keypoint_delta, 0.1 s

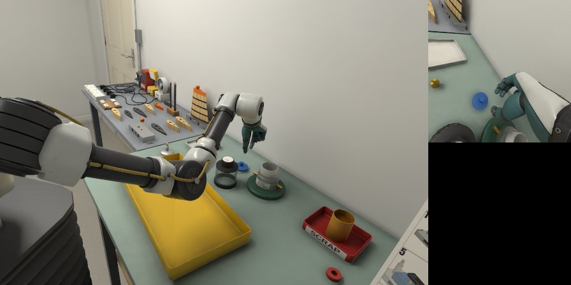R 161 444 824, 0 100 0, 43 0 90, 29, tips 15 24 125, 24 67 126, 6 68 125, -10 40 66, -21 39 60. Base. Camera 552, 4 47 88, 100 -8 0

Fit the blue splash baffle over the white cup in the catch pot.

R490535514502500505498500497t500503499i500498500m500498500r500500500l500499500 B500500500
